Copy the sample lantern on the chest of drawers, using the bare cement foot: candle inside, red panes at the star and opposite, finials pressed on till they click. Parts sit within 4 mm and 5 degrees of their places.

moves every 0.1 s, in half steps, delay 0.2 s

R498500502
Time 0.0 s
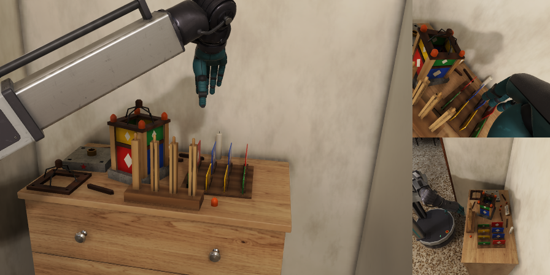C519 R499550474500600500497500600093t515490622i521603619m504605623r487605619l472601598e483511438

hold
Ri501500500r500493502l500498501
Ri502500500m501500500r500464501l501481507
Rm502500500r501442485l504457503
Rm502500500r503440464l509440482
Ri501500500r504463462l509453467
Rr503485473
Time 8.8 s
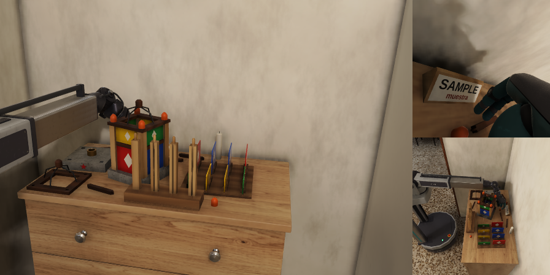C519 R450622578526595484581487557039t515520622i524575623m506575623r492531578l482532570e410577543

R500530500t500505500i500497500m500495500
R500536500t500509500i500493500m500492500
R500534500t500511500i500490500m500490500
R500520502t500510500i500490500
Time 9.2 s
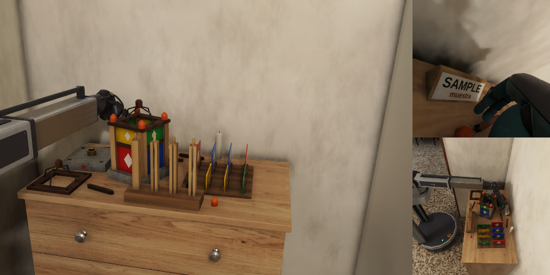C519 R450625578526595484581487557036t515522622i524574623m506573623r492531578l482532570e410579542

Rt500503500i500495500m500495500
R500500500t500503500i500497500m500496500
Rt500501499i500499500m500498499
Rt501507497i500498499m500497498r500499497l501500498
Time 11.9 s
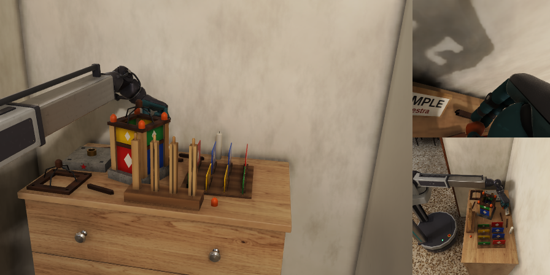C519 R465604578525594479574495567013t515534621i523561622m506563622r493529565l484531557e423561546

R584470437499486506500
R583476431499486504500i499494499m500491497
R578484426500486502500
R576488422501486504500
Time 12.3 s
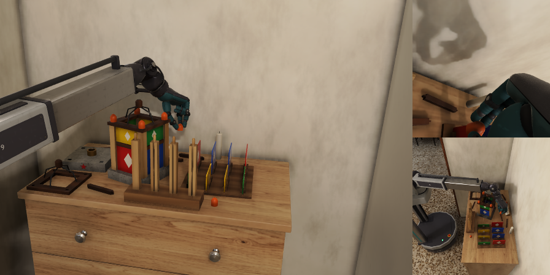C519 R483597566523595480567500574012t515535621i523561623m506563623r493529565l484531557e441552533

R571492419501486504500
R567496415502486502500t500511496i499497499m500493497
R560502411502486502500t500510497i500498500m500494498
R555506405502486502500t500509497
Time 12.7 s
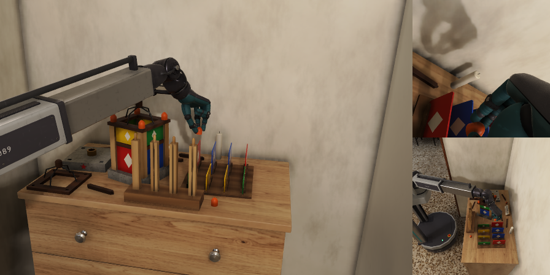C519 R499594549523596483558500581012t515534621i523560622m506562623r493529565l484531557e458549516

R548512404500488502500t500508497
R544516403502488500500m500494498
R540522402502488500500t500507498i499499500m500495498
R536528402502488500500
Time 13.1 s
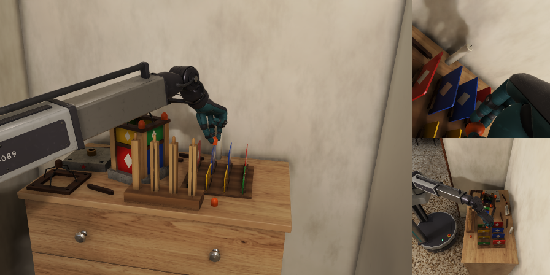C519 R511596529523596487550500587012t515534622i524560622m506563623r493529565l484531557e469551495

R532534405502490498500t500506498m499496498l500500501
R528544406501490496500t500505498i500499500
R521558413501490496500t500506498m500496499r499501499l500500502
R515570424501492496500t500507498
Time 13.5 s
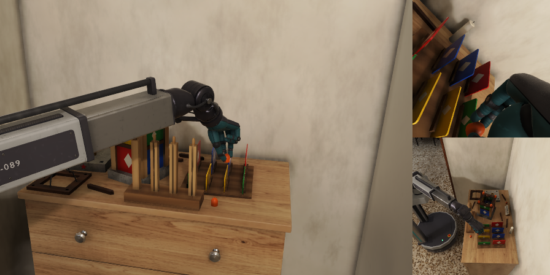C519 R518603508526596492542497591013t515534622i523560622m506563623r493529564l483531557e477556473

R509582446502496498500t500508498m500495499
R506588464500498498500t500509498i500497500m500493498r500500498l501500500
R503576483500498498500
R499554496t500507498
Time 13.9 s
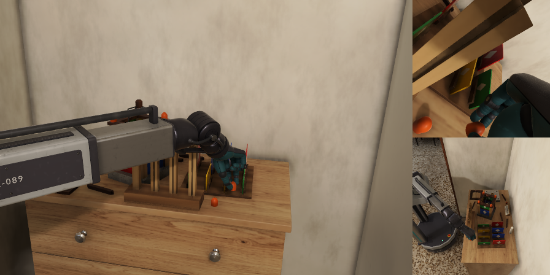C519 R522616495528596494537494593013t515534622i524561623m506563623r492529565l483531557e479570457

R498528502t500505498i499499500m500495498r499500499l501500502
Rt500504498i499500500m500496498r499500501l500500503
R498500502r499500503l500500505
hold
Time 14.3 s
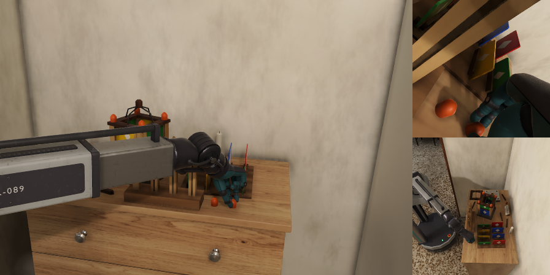C519 R522628492529596495536494593013t515534622i524560622m507563623r492529564l483531557e479580455

Rt501506499r500501502l501501504
Rt501508498i500498500m499495499r500500499l501501502
R499498504m499494498r500500497l501500500
R499498506l501500499
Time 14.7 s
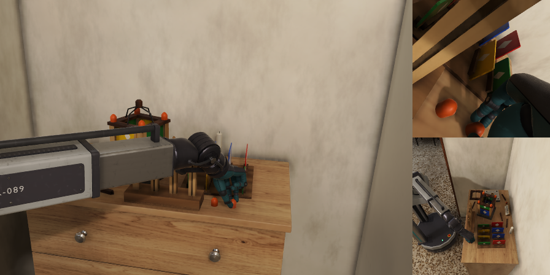C519 R522628492529595495536494593013t515533622i523561622m507563623r492530569l483531561e479580455

Rt500506498m500495498
hold
R498500502t500505499i500499500r500500499l501500501
Rm500496499l501500502
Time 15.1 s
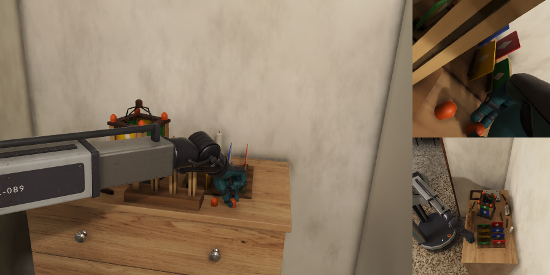C519 R522628493529595495536494593013t515534622i524560622m506562623r492529567l483531560e479580455

Rt500503499m500498499l500500501
Rt500501500i499500500m500499500r500500499l500500499
Rt500500499i500501500m500501500r500500499
Rt500499500
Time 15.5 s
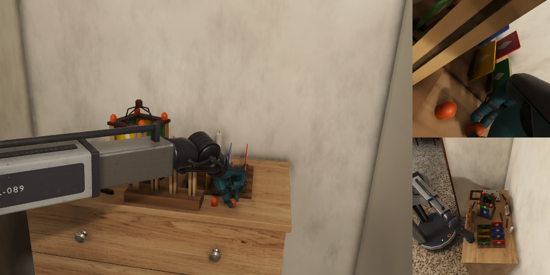C519 R522628493529595495536494593014t515533622i524560622m506563623r492529568l483531560e479580455

Ri500501500m500501499l500500501
Rt500499500i500502501m500501500l500500501
Rt500496500i500505501m500504500
Rt500494500i500508501m500506500r500500503l500500502
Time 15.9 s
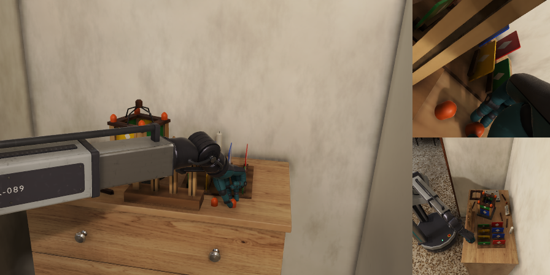C519 R522628493529596495536494593016t515532622i524562623m506564623r492529567l482531559e479580455

Ri500507500m500504500r499502505l501500506
Ri500504500r499501506
Rr499502505l500500505
Ri500499500r500501503l500500504
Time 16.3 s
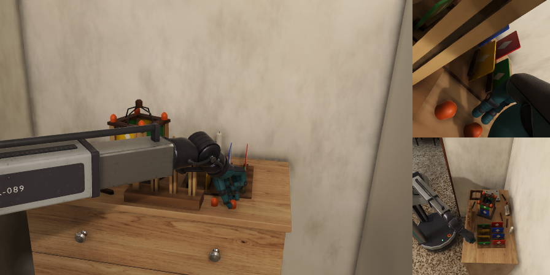C519 R522628493529596495536494593028t515526622i524570624m506569623r492530571l483531563e479580455

Rr500501503
Rr500500502l500501502
Rl500501502
Ri500501500r500500501l500501502
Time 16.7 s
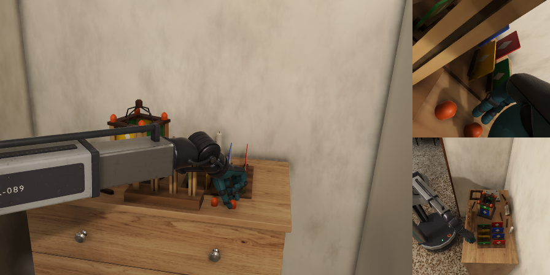C519 R522628493529596495536494593029t515526622i524569624m506569623r491532576l482530567e479580455

Rl500501502
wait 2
R498480502t500499500i500501500m500501500l500501501
R497458505
R494434513
R490420526498498502500i500500499
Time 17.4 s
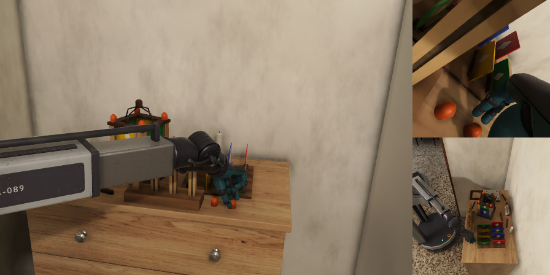C519 R522627493529595495536494593029t515526622i524570624m506570623r491532578l482532570e479579455

R484418549495496505500i500499499
R478426573495496505500
R471440592493496505500
R466452599493494507500
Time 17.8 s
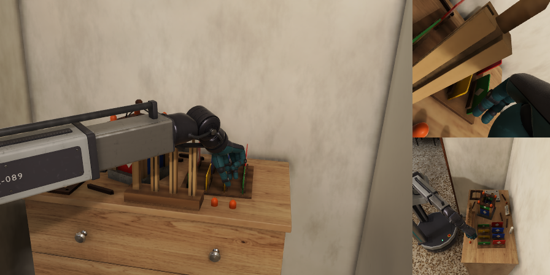C519 R520611498528596494535496594030t515525622i524570623m506570623r491532578l482532570e479565460

R463464602493494507500
R459468604495496505500
R457474603494496503500
R455478603494496503500
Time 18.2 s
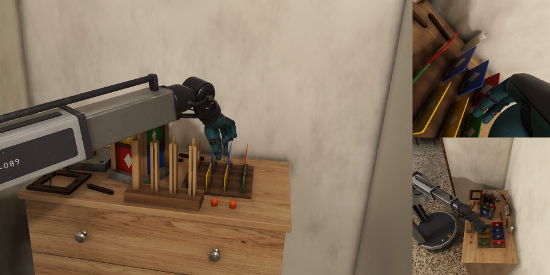C519 R513600518523597489532503595030t515525622i524570623m506570623r491532578l482532570e477554480

R451484602494496503500
R446488601494496503500
R444494597494496503500
R437498596
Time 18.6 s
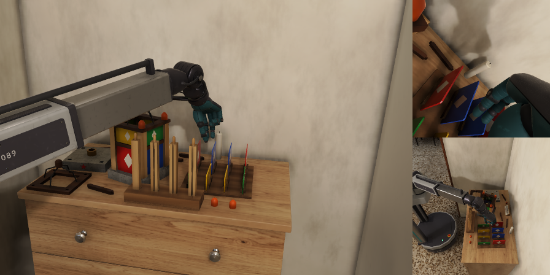C519 R504596539521597485529508595030t515525622i524570623m506570623r491532578l482532570e471549501

R430504589498496500500
R425510584496496499500
R420516579496496499500
R416520575498496498500
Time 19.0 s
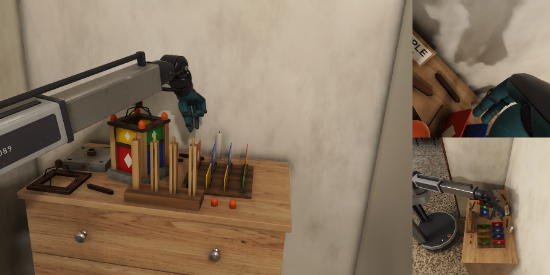C519 R490595559521596483527512596030t515525622i524570623m506570623r491532578l482532570e461547520

R410522566500496498500
R407526559500496498500
R400530546500496498500
R398534534500496498500
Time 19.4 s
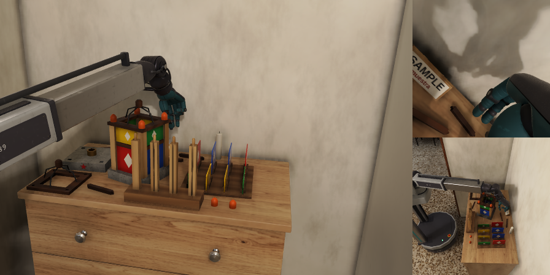C519 R473599575522596481524514596030t515525622i524570623m506570623r491532578l482532570e446550535

R396536518501496496500
R398538499501496496500
R405540470501494496500
R419540445504494497500
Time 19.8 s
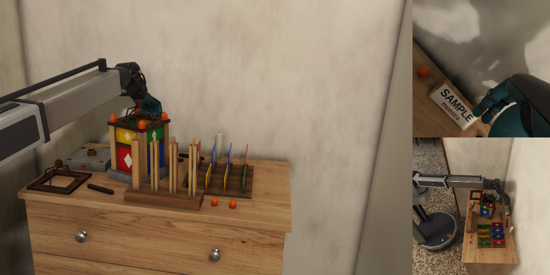C519 R451606582525595481522513597030t515525622i524570623m506570623r491532578l482532570e427557541

R437538428504496497500
R452538423504496497500
R470540444
R485536470
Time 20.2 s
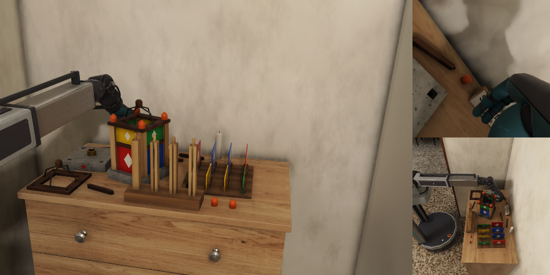C519 R434615572529594484519510598030t515525622i524570623m506570623r491532578l482532570e410565528

R496524490
hold
R500500502
hold
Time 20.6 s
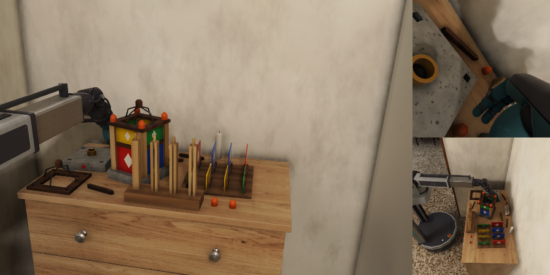C519 R430622564530594486518509598030t515525622i524570623m506570623r491532578l482532570e406571519

R500502502
R500516502
R502530500
R502536500
R500532500
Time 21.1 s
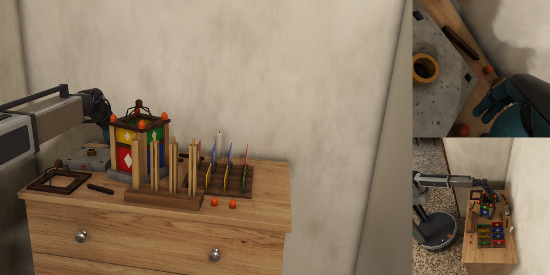C519 R430623564530594485518509598030t515525622i524570623m506570623r491532578l482532570e406573519

R500520502
hold
hold
hold
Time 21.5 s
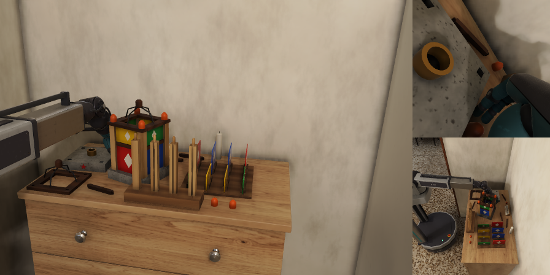C519 R430629564530594485518510598030t515525622i524570623m506570623r491532578l482532570e406578519

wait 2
R502502500i500501501
hold
Ri500501500
R502504500500500500500
hold
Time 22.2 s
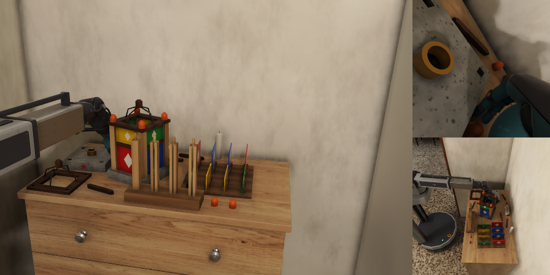C519 R430629564530594486518509598030t515525622i524570623m506570623r491532578l482532570e406578519

Rt500503500i500496500m500497500
Rt500506500i500495500m500494500
Ri500494500m500494500
Rt500505499i500492499m500494499
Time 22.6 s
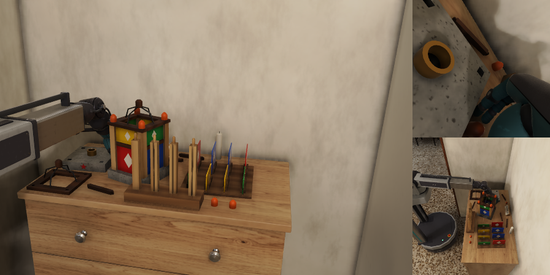C519 R430629564530595486518509598029t515525622i524570623m506570623r491532578l482532570e406578519

Rt500505500m500495500
Rt501503499i500497499m500498499
Rt501508497i499497499m500496498r500499497l501499498
Rt502513495i499495499m500493497r500499496l502499496
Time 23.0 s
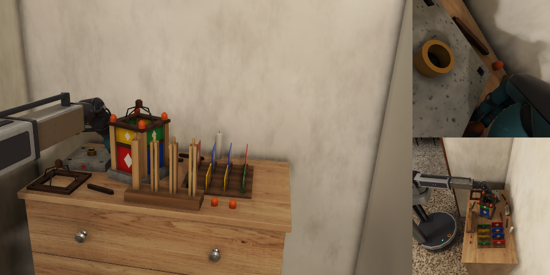C519 R430629564530594486518509598016t515532622i524562623m506563623r491532578l482532570e407578519

Rt501509497i499496500m500495498r500499496
Rm500494498r500499496l502500496
Rt500507498r500499496l501499496
Rm500495498r500499496l501499496
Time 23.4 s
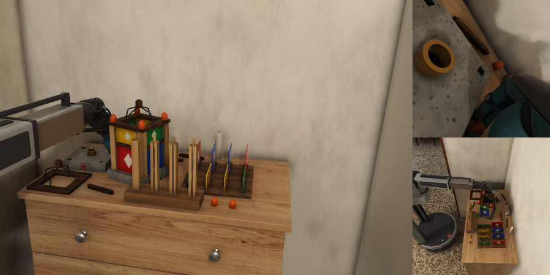C519 R430629564530594486518509598013t516534621i524561623m506562623r492531575l483531567e407578519

Rt500508497r500499496l501499496
R500498502r500499496l501500496
R503480504r500499496
R506462513r500499496l500500498
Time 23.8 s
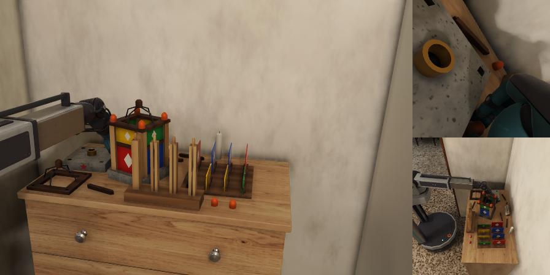C519 R430630564530594486518509598013t515533621i523561623m506562623r492530571l483530562e407578519

R519450537498502502500r500500496l500501498
R535444563494504503500
R551444574492506503500
R563446570494506501500r500500497
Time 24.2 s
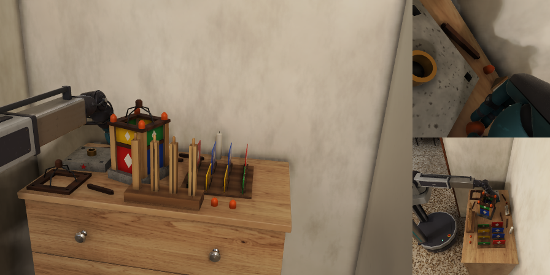C519 R432623567529595485518510598013t515533621i523561623m506562623r492528567l483530558e408572523

R579450547494506503500
R593454518496506503500
R602460492498506502500
R601464474498506502500t500509497m499494498
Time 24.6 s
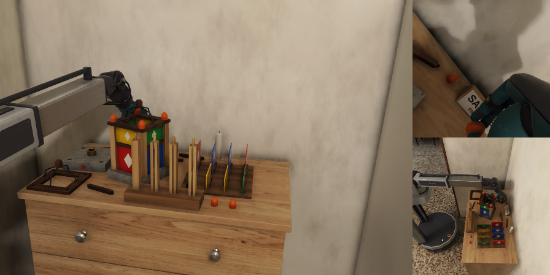C519 R445611580526594479522515596013t515533621i523561623m506562623r492529565l483531556e420561540

R599472463499506504500t500511496i500496499m499493497
R596476455498504502500t500512496i499495499
R594480447500504502500t500510497i500496499m500494498
R593486441500504502500t500511496i499495499m500493497
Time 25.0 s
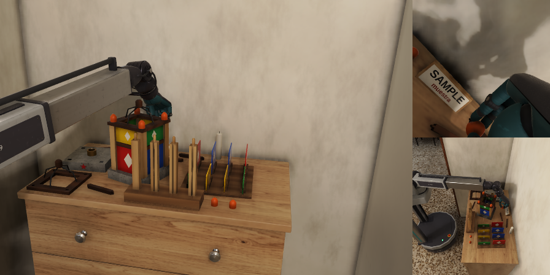C519 R466604576522595476526518595013t515533621i523561623m506562623r492529564l483531556e440554538

R590490436t500510497i499496499m500494498
R586492432498504500500t500508498i499498500
R581494429t500510497i500497499
R582496425500502502500t500508497i500498499
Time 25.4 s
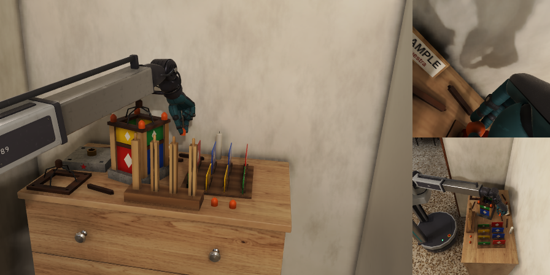C519 R484601565520595476528518594013t515533621i524560622m506562623r492529564l483531556e458551528

R578500422500502502500t500507498m500495498
R575502418500502500500
R569504417502502500500t500509497i499496499m500494497
R569506415502504500500t500508498i499497500m500495498
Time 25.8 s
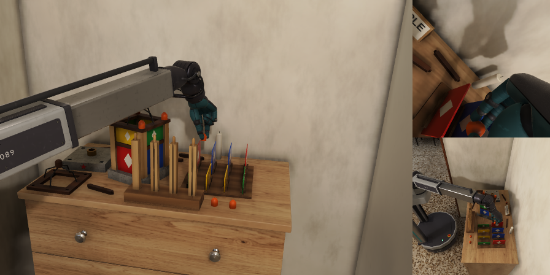C519 R503600548518595476529518594013t515533621i524561622m506562623r492529564l483531556e473550514

R564508414t500509497m500494498
R560510411502502498500
R555514407501502496500
R553518406501504496500
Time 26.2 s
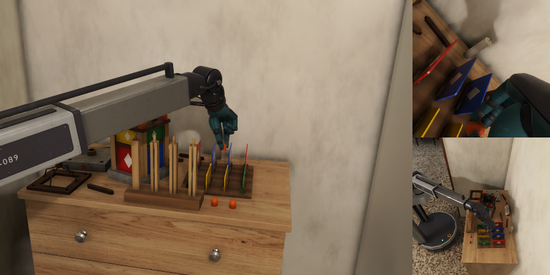C519 R518601529518596477531517594013t514533622i523561623m506562623r492529564l483531556e486551497

R546526405501504496500t500508497
R538532404503504493500t500507498
R529544410503506491500
R522558417503506491500
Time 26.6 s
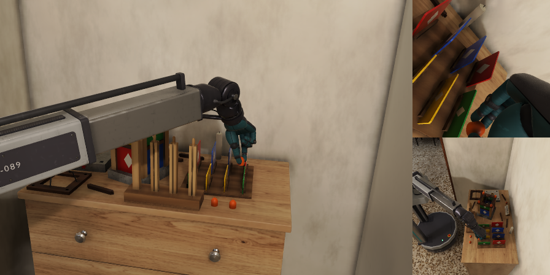C519 R530605509520596478533514593013t514533621i523561623m506562623r492529564l483531556e493556478

R516576438501504492500
R510584462
R503572483500502498500
R499552496i500499500m500495498
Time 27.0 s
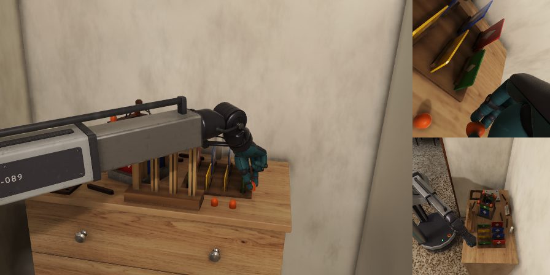C519 R535618492524595480537510592013t514533622i523561622m506562623r492529564l483531556e494568462

R496526503
hold
R498500502
R498500502
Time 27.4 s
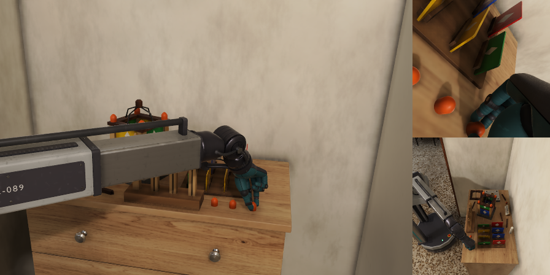C519 R536629489525595480538509592014t514533622i523561623m506562623r492529564l483531556e494578460

hold
hold
hold
R496498503
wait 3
Rt500504499i500499500m500498499r500500499
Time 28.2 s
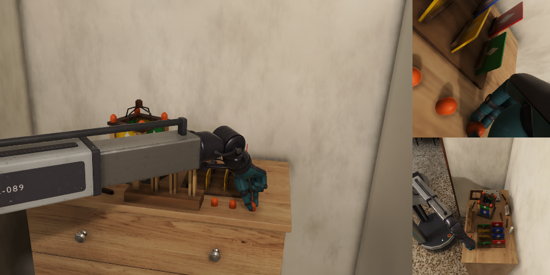C519 R536629489525595480538510592014t514533622i523561623m506562623r492529564l483531556e494578460

Rt501500500i500499500m500499500r500499500
Rt500499500i500501500m500501500r499500500
Rr500500499
Rt500499500i500502501m500501500r500501500
Rm500501500
